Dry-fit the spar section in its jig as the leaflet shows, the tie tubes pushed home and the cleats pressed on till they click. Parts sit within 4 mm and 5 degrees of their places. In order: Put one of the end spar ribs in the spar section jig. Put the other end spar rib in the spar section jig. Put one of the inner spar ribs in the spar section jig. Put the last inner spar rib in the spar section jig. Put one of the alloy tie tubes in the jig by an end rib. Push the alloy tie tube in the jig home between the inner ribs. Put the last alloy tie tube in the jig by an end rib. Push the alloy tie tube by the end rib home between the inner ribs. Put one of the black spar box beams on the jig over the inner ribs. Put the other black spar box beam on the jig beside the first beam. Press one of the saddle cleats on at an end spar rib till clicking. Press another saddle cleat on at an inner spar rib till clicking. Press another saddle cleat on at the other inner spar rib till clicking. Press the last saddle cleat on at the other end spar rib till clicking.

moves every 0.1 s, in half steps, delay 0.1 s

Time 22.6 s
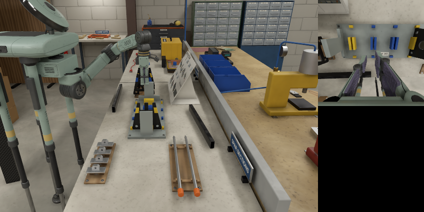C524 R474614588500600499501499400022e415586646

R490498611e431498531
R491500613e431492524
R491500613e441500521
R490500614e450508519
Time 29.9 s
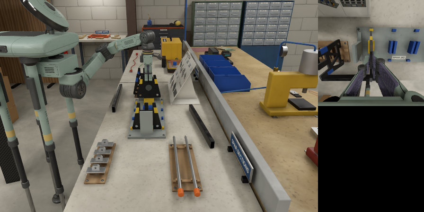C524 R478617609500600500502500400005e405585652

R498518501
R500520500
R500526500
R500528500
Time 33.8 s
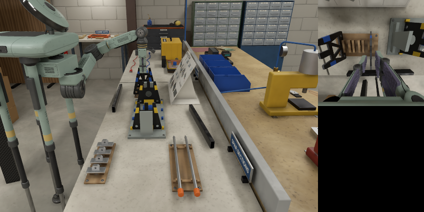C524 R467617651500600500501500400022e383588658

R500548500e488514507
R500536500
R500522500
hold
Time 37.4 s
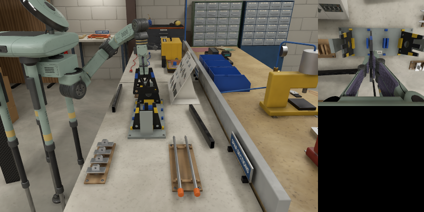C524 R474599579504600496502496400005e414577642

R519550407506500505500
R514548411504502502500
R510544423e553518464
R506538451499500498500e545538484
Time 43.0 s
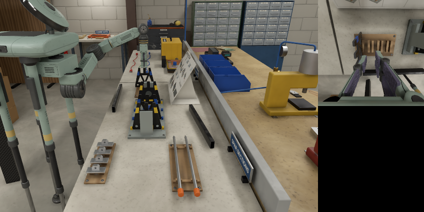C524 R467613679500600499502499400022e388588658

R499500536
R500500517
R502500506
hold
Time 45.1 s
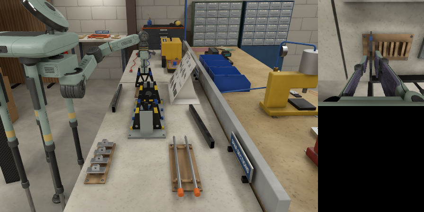C524 R467627689500600500502500400011e385592660

hold
hold
hold
hold
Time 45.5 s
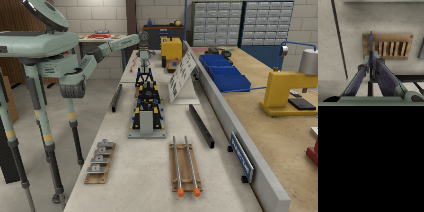C524 R467627689500600500502500400005e385592660

hold
hold
R500480500
R500460497
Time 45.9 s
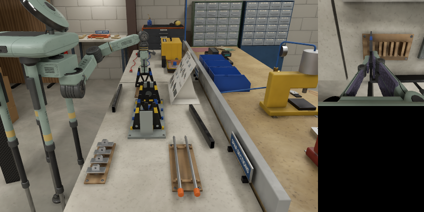C524 R467627689500600500502500400005e385592660

R501446484
R504442468
R506448441
R510454418e501486494
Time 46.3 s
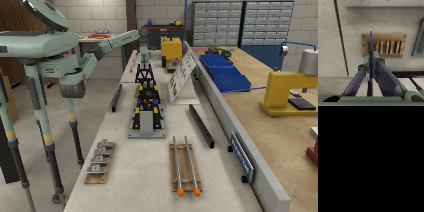C524 R467617685500600500502500400005e387587657

R511456403e506496498
R510454398e513500498
R507454398498500497500e506494495
R502452402497500492500e502494496
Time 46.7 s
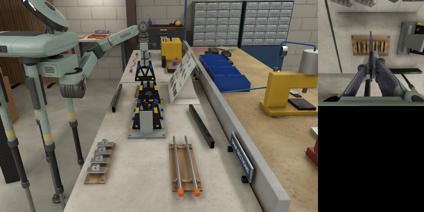C524 R469606664501600501501501400005e388584656

R495448402498500487500e494496499
R491448403495500484500e491500502
R489446404491500482500e486498501
R489446404489500478500
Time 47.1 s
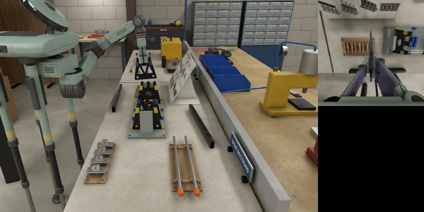C524 R469597646509600500502500400005e387584656

R490448405486500481500e497500500
R492450404484502482500e510502500
R501462403483502487500
R506478404486502495500e532498494
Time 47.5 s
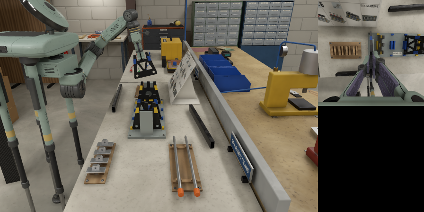C524 R466586625524597491501491400005e386583656

R518506413492502506500e553502488
R527534418501502514500e571502482
R533556424508500521500e574492473
R534564425513500525500e573484464
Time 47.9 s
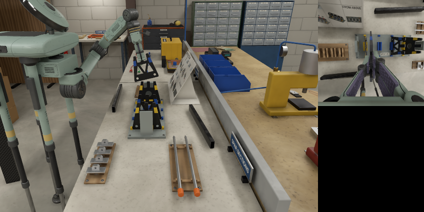C524 R469587606520597486500486401005e396582653

R533570424518500524500
R531572428517500520500
R522576432511500512500
R513574441505500506500
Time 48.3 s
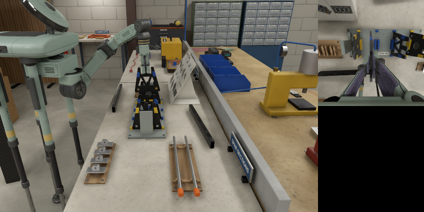C524 R477604589502600499502499400005e415579643

R507558462
R503542483
R499524496
R500510500
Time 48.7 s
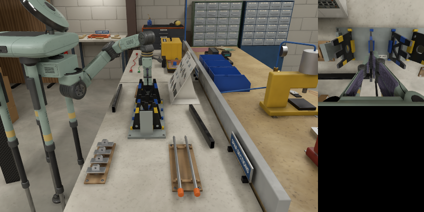C524 R478615582500600501502501400005e418582643

R500502500
hold
hold
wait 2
R500506500
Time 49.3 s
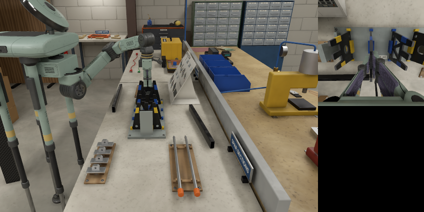C524 R478616582500600500502500400005e418582643

R500514500499502498500
R500518500
R500520500498500501500
R500526500
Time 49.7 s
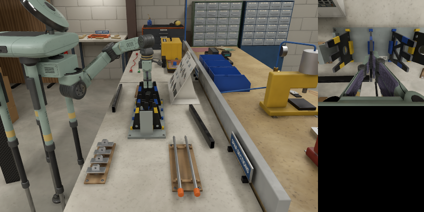C524 R478619581501600500501500400005e418584644

R500530500500500500500
R500530500
R500526500
R500514500
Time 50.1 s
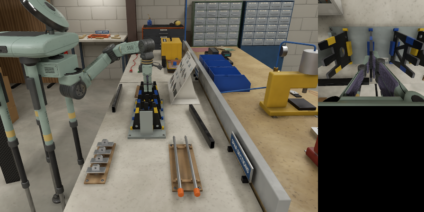C524 R478626581500600499501499400005e418587645

hold
hold
R500500500500500500510
hold
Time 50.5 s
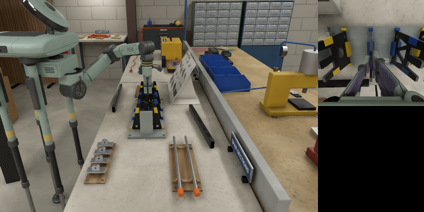C524 R478627581500600499501499400005e418587645

hold
hold
R500492500
R500478500
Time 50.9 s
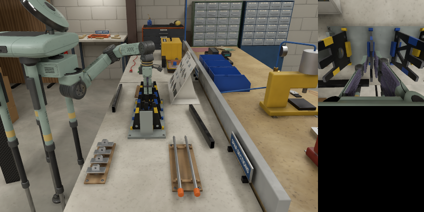C524 R478627581500600499501499400016e418587645

R500460500
R500444500
R500442500
R500454500
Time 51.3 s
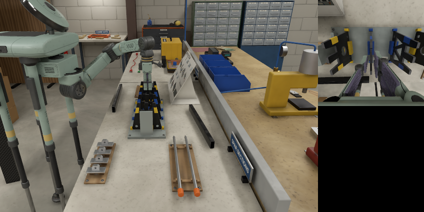C524 R478619581500600499501499400016e418584644

R500474500501500502500
R500488500
hold
hold
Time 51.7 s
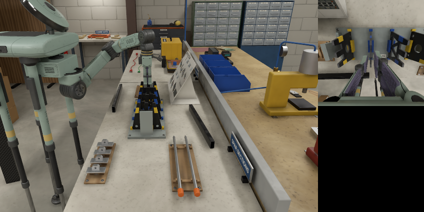C524 R478612581500600500501500400016e418580642

hold
B500498500
B501494500
B501490500
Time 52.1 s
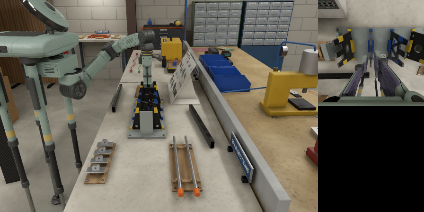C524 R478612581500600500501500400016e418580641

B502487500
B502484500
B503480500
B503476499
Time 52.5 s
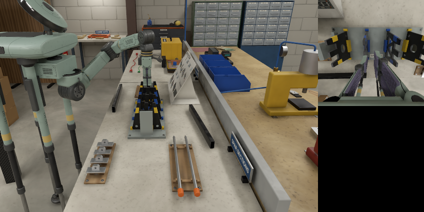C524 R478612574500600500501500400016e417580634

B503473499
B504470500
B505467500
B505464500
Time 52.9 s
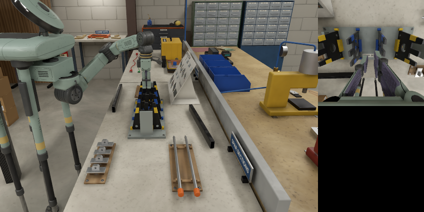C524 R478612563500600500501500400016e417580625

B505462499
B505461499
B505459500
B506457500
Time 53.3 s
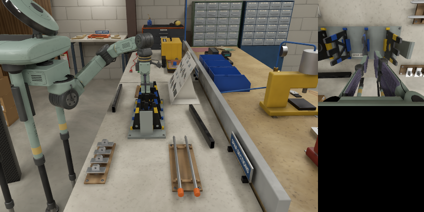C524 R477612546500600500501500400016e417580608

B506456500
B506455499
B506455499
B506454499
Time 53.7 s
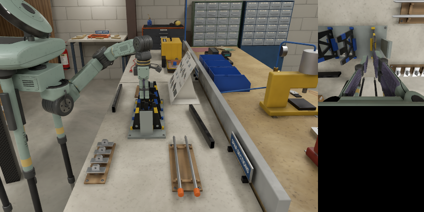C524 R477612527500600500501500400016e416580590

B506455500
B506454500
B506455500
B506456499
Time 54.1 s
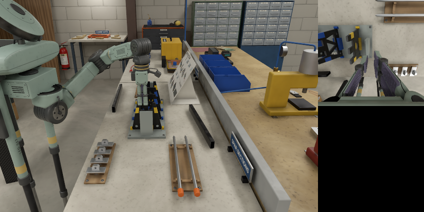C524 R476612507500600500501500400016e416580570

B505459499
B505460500
B505462500
B505465500
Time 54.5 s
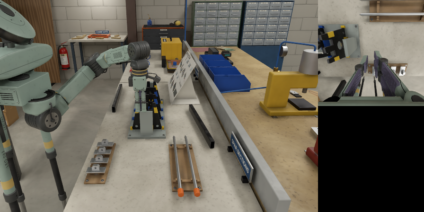C524 R475612487500600500500500400016e415580547

B504467499
B504470500
B504474500
B503476500
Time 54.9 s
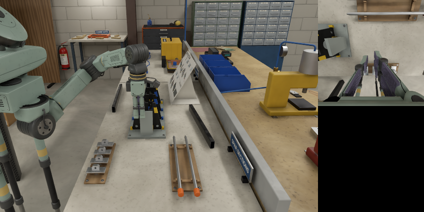C524 R475612475500600500500500400016e415580537

B503479499
B502483499
B502487500
B501491500
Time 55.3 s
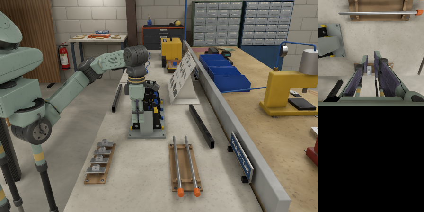C524 R475612466500600500500500400016e415580528

B501495500
hold
hold
hold
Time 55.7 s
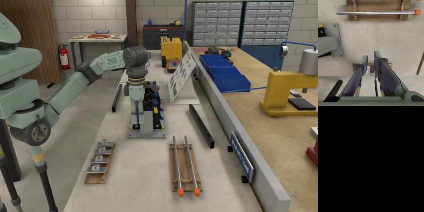C524 R475612464500600500500500400016e415580525

hold
R509508488500510500512
R522516476500524500500
R535528460500540500500
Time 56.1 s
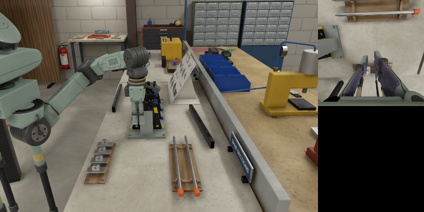C524 R476613463500600500495500400019e416581525

R545536447500552500500
R553540441500560500500
R555542437500564500500
R555542437499564498500
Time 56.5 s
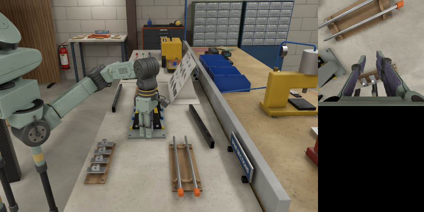C524 R488622450499600500452499412028e432588515

R555542437500564497500
R555542437500564497500
R555544437499564498500
R555544437499562498500e541516440
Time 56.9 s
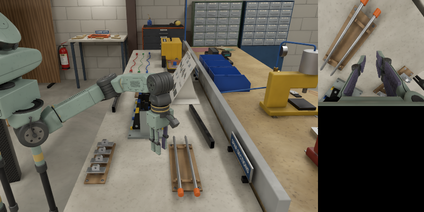C524 R498630438499600500421500439028e441593506

R555542437499562498500e534506438
R553538441499560498500e533510436
R551536445499558498500
R539528459499544498500
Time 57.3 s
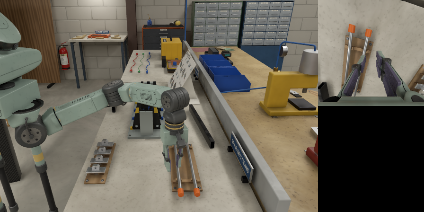C524 R509639425499600500402499480028e449596492

R524518472500528497500
R512508486500514497500
R505502494499506498500
hold
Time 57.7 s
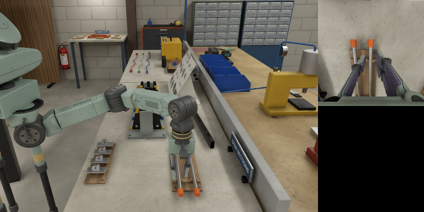C524 R514642420500600501400500498028e453599484

hold
R500500500
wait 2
R500514503
R500530503
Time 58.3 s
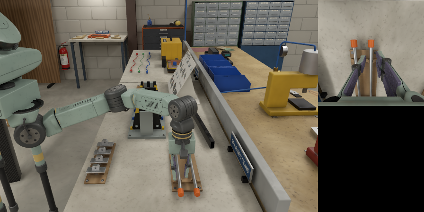C524 R514642420500600500400500498028e453599484

R500544503
R501548502
R500542500
R500532500
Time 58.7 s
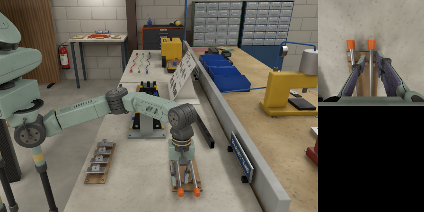C524 R514651420500600500400500498028e453604486

R500520500
hold
hold
R500498500500500500472
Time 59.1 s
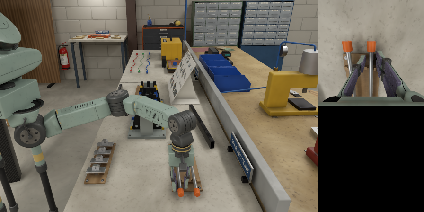C524 R514655420500600500400500498028e453605486

hold
hold
hold
hold
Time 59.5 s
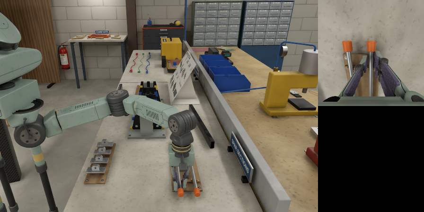C524 R514655420500600500400500498013e453605486

hold
hold
hold
hold
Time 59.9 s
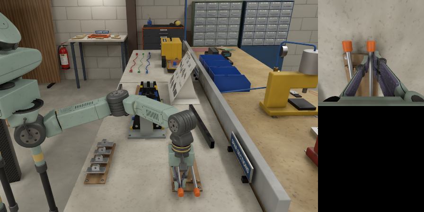C524 R514655420500600500400500498011e453605486

hold
R497484500
R493472500500500503500
R478474501500500507500
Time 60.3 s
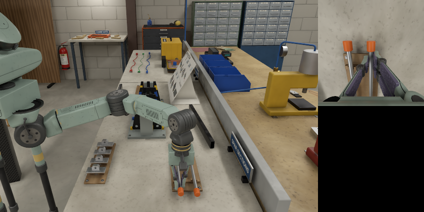C524 R514653420500600500400500498010e453605486

R464490499501500512500
R444502499501500519500
R428508500499500526500e493492515
R433512507501500524500e488488521
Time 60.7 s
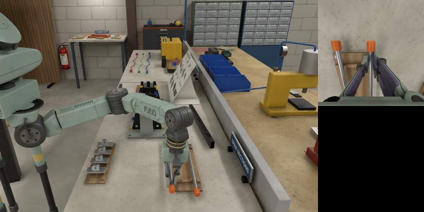C524 R504651420489599500401489498010e453604488

R450508517500500517500
R470506534499500513500
R485502551
R494500559e477478539
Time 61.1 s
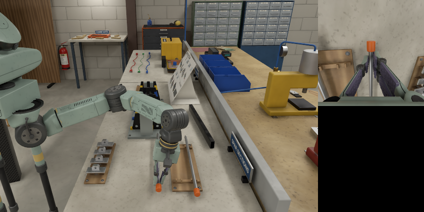C524 R495653425478598499402478498010e450603493

R497500560e474468536
R498500548
R500500534
R501500522
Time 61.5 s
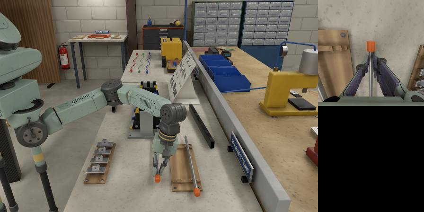C524 R494653437478598499403478498010e445599502

R500500510
R500500503
hold
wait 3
R500498507503500500500
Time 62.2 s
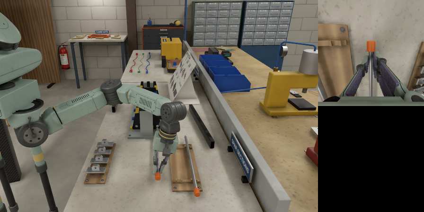C524 R494653439478597499403478498010e444599503

R501498514
R500500520
R500500520
R500500520
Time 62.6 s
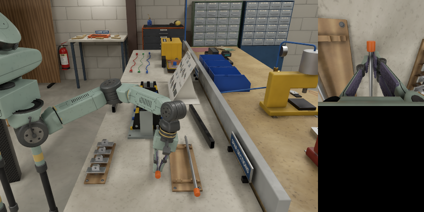C524 R494653442478597500403478498010e444599504

R500500520
R499500526
R498500538
R499500560
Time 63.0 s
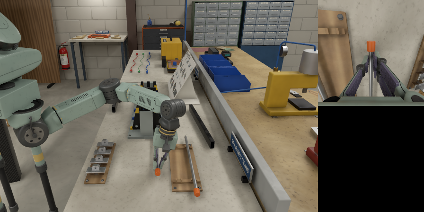C524 R494653447478597500403478499010e441599508

R500500574501500502500
R500500582
R500500584
R500500584
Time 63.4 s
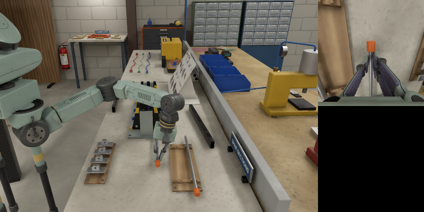C524 R494653460477597500403477499010e437599514

R499500587
R498500586
R500500584
R500500584e469480522
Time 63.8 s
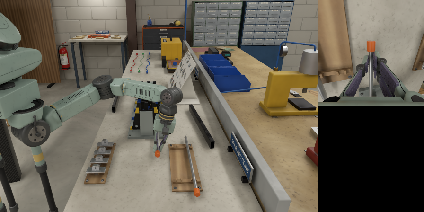C524 R494653478477597499403477499010e429600522

R500500584e465472520
R498500586e468482521
R500500584
R499502573
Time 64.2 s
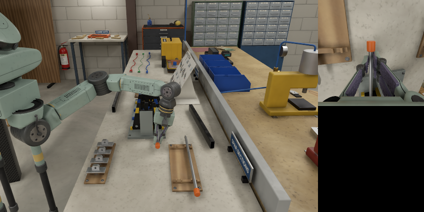C524 R494653494477597499403477499010e424597527

R499502556
R499500533
R501500519
hold
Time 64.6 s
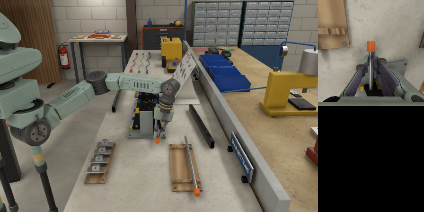C524 R494653500477597499403477499010e422597528

hold
R500500500500500500500
hold
hold
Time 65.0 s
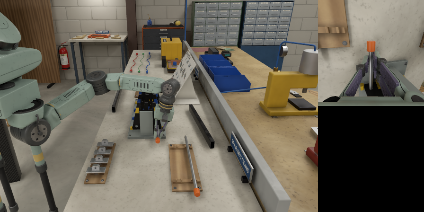C524 R494653500477597499403477499010e422597528

hold
R501500502500500500510
R500500500500500500506
R500500500
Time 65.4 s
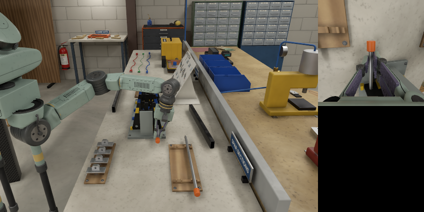C524 R494653501477597499403477499013e422597528

hold
hold
R503486500502500499500
R507470500
